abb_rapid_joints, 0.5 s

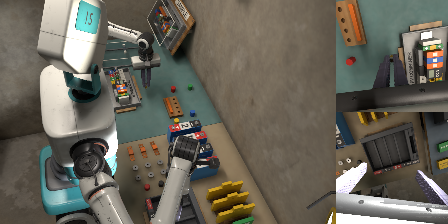R joints 101 80 -69 130 -66 113 -100, 289 -330 267, 0 0 -100, -42 -91 0, 128. L joints 72 79 -74 120 86 -90 -50, 368 361 103, 1 0 -100, -100 1 -1, 9. Torso joints 308. Base. Camera 71 -748 1187, 24 62 -75, 95 -30 6
T_ROB_R: MoveAbsJ [101.3,80.4,-69.1,130.2,-66.4,112.6,-100.1], vmax, fine, tool0;
T_ROB_R: g_MoveTo 128.0;
T_ROB_L: MoveAbsJ [72.1,79.0,-74.4,120.4,85.7,-89.7,-49.7], vmax, fine, tool0;
T_ROB_L: g_MoveTo 9.5;
Set_torso [307.9];
Set_base [0.0,0.0,0.0];

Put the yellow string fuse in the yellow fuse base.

T_ROB_R: MoveAbsJ [101.2,80.4,-69.2,130.4,-66.6,112.5,-100.0], vmax, fine, tool0;
T_ROB_L: MoveAbsJ [73.8,104.7,-78.0,128.4,90.7,-84.3,-65.9], vmax, fine, tool0;
T_ROB_L: g_MoveTo 0.5;
Set_torso [309.0];
Set_base [-0.2,0.0,0.0];
